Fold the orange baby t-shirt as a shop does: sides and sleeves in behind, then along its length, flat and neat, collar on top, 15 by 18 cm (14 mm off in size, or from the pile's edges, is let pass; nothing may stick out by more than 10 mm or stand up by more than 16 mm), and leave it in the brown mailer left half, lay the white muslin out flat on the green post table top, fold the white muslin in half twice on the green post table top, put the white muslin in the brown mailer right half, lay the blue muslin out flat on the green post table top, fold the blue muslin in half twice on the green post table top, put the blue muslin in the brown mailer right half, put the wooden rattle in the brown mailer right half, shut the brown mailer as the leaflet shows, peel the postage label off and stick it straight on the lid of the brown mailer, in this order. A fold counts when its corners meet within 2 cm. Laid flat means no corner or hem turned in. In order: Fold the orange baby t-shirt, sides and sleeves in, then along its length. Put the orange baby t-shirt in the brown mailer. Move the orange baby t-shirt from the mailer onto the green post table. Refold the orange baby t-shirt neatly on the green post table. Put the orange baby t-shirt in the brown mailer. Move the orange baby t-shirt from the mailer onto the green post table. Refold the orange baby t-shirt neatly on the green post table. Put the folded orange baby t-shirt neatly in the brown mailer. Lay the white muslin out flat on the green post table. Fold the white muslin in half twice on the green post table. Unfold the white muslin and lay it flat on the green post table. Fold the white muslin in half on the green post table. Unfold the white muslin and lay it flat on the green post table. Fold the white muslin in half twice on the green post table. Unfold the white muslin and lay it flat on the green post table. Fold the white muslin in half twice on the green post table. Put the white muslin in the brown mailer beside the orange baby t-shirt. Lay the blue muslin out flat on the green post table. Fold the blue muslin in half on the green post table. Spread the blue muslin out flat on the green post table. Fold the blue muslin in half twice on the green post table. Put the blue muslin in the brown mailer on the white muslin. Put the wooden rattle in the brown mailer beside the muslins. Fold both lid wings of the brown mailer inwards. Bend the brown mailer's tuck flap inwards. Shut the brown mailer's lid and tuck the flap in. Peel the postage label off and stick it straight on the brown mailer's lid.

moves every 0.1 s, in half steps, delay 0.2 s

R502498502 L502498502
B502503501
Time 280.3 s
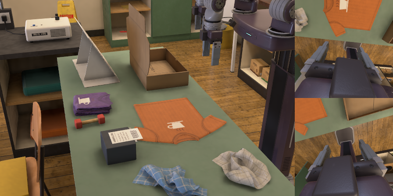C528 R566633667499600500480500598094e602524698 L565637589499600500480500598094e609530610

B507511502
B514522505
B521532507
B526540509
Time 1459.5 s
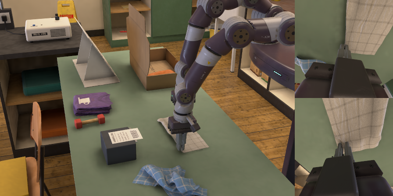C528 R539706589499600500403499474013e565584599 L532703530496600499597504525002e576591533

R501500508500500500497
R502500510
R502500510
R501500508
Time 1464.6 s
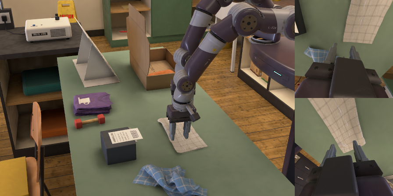C528 R537686572500600500400500504060e572572592 L531687525494600505597504526043e580577527

R500496490498532500500 L524482475508500499500
R500498492498532500504 L526482475508500499500
R503498493500532500500 L526484475508502499500
R504498491500532500504 L524484477506500499503
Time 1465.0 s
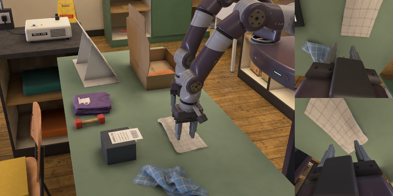C528 R537686569499600500404499529068e572572591 L536683519494599511597503526043e583572521

R502498489500532500500 L523484479506500501500
R500496490500530500503 L521486480508500500500
R502498489500530500500 L521488480508500500500
R502498491500532500504 L519486480509500502505
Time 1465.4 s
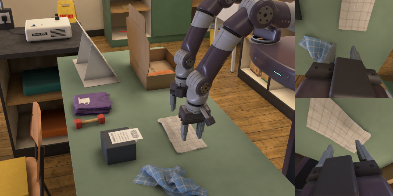C528 R537686567499600500415499552075e572573590 L541680514494598517597501525046e586569516

R502498491500532500500 L519486480509500502500
R502498491498532500503 L519488480509500502503
R502498491498532500500 L519488480509500502500
R502498491500532500503 L519490482511500502500
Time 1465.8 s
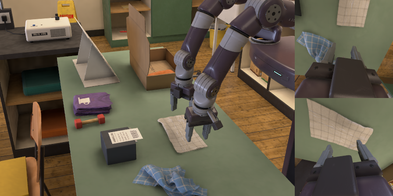C528 R537686565500600500430500571082e573573588 L545677509493597524597501525054e590567510

R502498491500532502500 L519490482511500502500
R502498491500530502503 L519488480509500502505
R503498493500528500500 L519488482506500501500
R503500493500526500500 L515490485506500501500
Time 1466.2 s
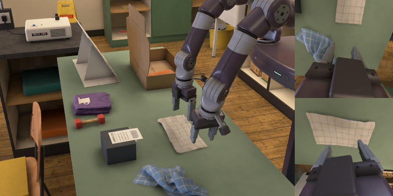C528 R537686562499600500450499587088e573574587 L548675504491595531597501525059e593566505

R503500495498520500500 L512492490506500501500
R502498498498514500500 L511494492504500501500
R502498500500508500500
hold
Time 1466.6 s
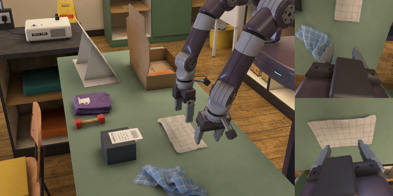C528 R538686561499600500466500594088e573574586 L551673501490593535597501525059e595566502

hold
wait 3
R501498504
hold
hold
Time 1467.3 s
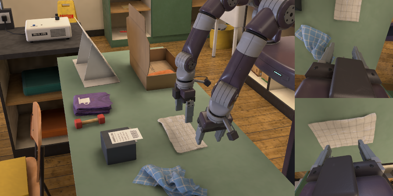C528 R538686560499600500468500595088e573574586 L552673500490593536597501525059e595566501

L500498502
hold
R500500502
R500508502
R500518502
R500528502
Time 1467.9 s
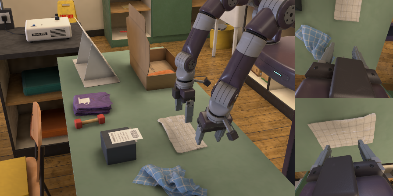C528 R537686561499600500468500595088e573575586 L552673500490593536597501525059e595566501

R498536502
R498542502
R498546502
R500544502
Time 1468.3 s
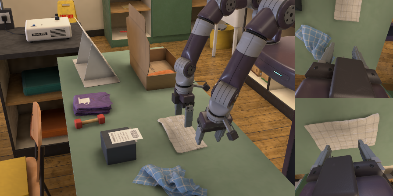C528 R537694561500600500468499595088e571582585 L552673500490593536597501525059e595566501

R500538502
R502530502
R502522502
R502510502
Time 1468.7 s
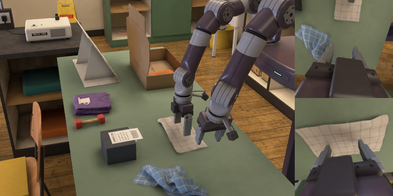C528 R536703561500600501468499595088e570590584 L552673500490593536597501525059e595566501

R500502502
hold
hold
hold
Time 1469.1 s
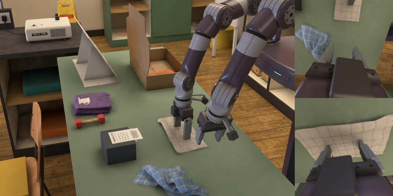C528 R536706561499600500468499595088e569591584 L552673500490593536597501525059e595566501

R503500504
R503504504
R503504504
R502504502500498500500
R502506502
R503504504500500500497
